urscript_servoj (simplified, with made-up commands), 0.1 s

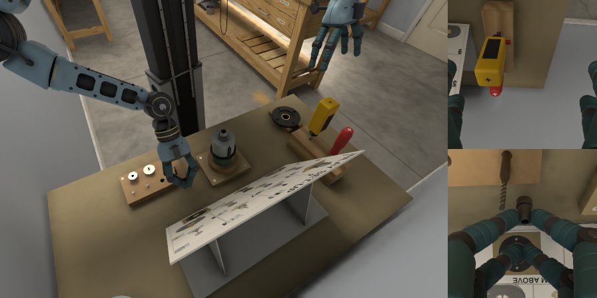R joints 2 55 -65 106 -12 -54 6, 338 -276 882, 51 -13 -85, 25 97 0, 7, tips 19 -9 131, 19 14 131, -19 6 130, -19 -6 130. L joints 55 60 -74 128 53 -79 -31, 426 184 1122, 30 -5 -95, 15 99 0, 112, tips 19 66 131, 19 -66 131, -19 -66 131, -19 66 131. Torso joints 945. Base. Camera 631 -408 1442, -43 42 -80, 67 74 2
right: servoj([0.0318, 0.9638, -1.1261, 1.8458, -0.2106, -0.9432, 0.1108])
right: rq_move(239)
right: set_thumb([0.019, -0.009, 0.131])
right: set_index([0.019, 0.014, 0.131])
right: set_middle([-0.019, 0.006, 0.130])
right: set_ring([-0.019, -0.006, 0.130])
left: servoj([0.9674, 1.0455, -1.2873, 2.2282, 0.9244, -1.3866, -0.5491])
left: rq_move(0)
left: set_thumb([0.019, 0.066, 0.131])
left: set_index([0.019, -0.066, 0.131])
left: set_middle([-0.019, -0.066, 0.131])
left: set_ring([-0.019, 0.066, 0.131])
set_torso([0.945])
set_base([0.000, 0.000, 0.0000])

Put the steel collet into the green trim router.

right: servoj([0.0602, 0.9810, -1.1137, 1.8641, -0.1032, -0.9541, 0.0723])
right: rq_move(255)
right: set_thumb([0.019, -0.002, 0.128])
right: set_index([0.019, 0.002, 0.127])
right: set_middle([-0.019, -0.002, 0.127])
right: set_ring([-0.019, 0.002, 0.127])
set_base([0.000, 0.000, 0.0001])
